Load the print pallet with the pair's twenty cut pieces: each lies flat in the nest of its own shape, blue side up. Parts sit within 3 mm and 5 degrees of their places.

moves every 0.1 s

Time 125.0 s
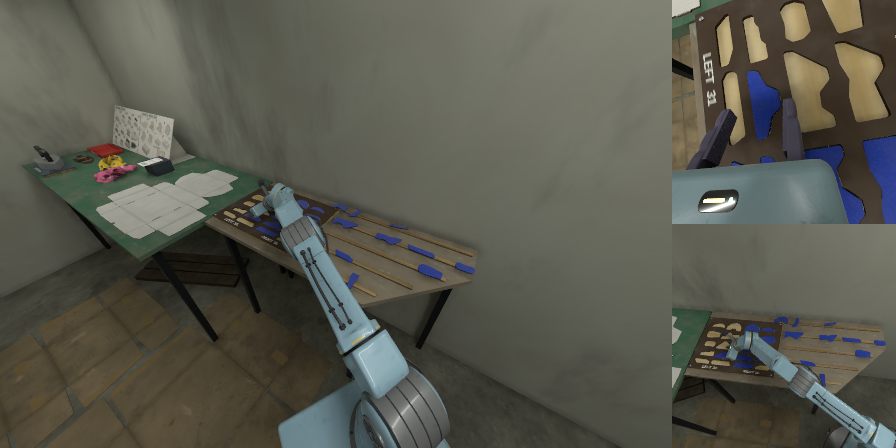C538 R418640460436562545557499582058e480597363 E474538

R551494496493499489500
R559498495491499487500
R563501493491499485500
R565501493491499485500
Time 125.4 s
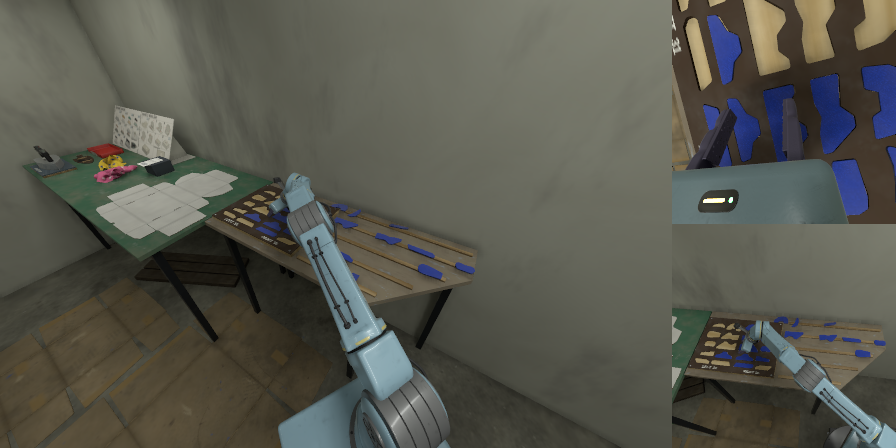C538 R442638458448578536555498583058e487585362 E474538

R566501493490499485500
R567501494490499485500
R566502494490499485500
R566502493490498485500
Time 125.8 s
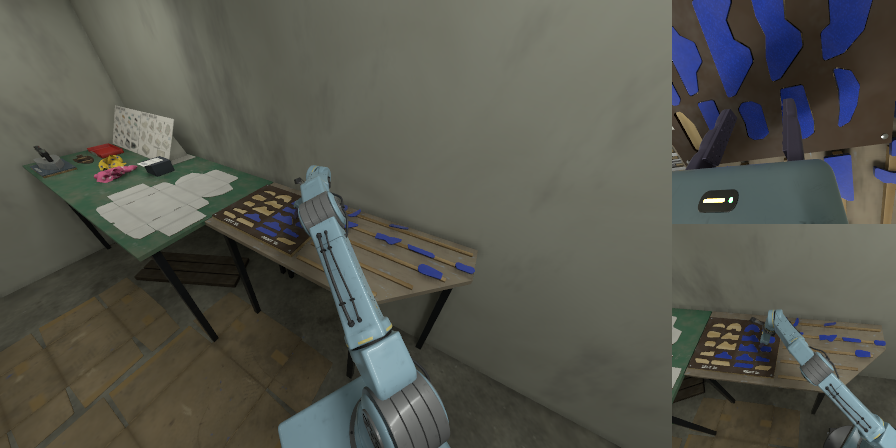C538 R470639456466591524553497585058e494580363 E474538

R566502493490498485500
R566501493490499486500
R565502494490499486500
R560506494491499487500
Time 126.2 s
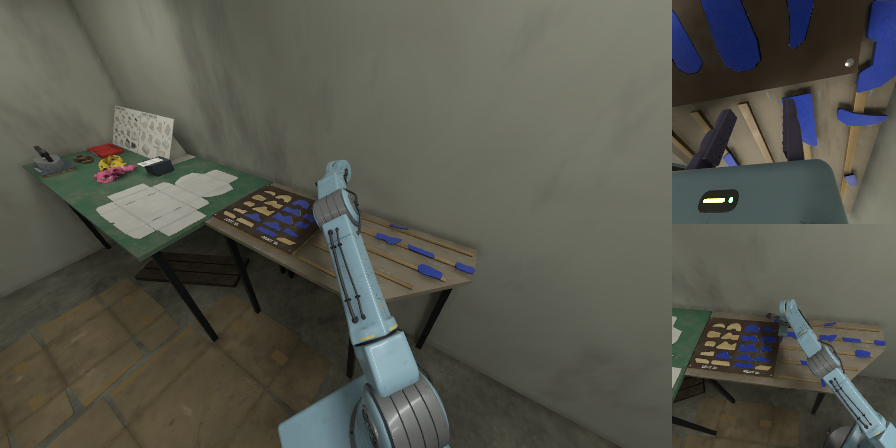C538 R499639453486598510551499586058e503580367 E474538

R551509495492499488500
R539511496494499491500
R527511497496499494500
R513508498
